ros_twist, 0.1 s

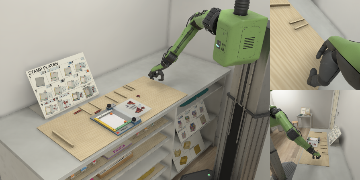R 194 -590 53, -7 0 -100, 69 -72 -5, 19, tips 17 23 106, 17 70 107, 6 44 74, -10 41 66. Base. Camera 987 1202 1067, -29 -82 -49, -95 33 2

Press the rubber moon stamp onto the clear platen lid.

twist: {linear: {x: 0.000, y: 0.000, z: 0.000}, angular: {x: 0.00, y: 0.00, z: 0.00}}
gripper: {position: 0.019}
thumb: {thumb_x: 0.000, thumb_y: 0.000, thumb_z: 0.000}
index: {index_x: 0.000, index_y: 0.000, index_z: 0.000}
middle: {middle_x: 0.000, middle_y: 0.000, middle_z: 0.000}
ring: {ring_x: 0.000, ring_y: 0.000, ring_z: 0.000}
cmd_vel: {linear: {x: 0.000, y: 0.000}, angular: {z: 0.24}}
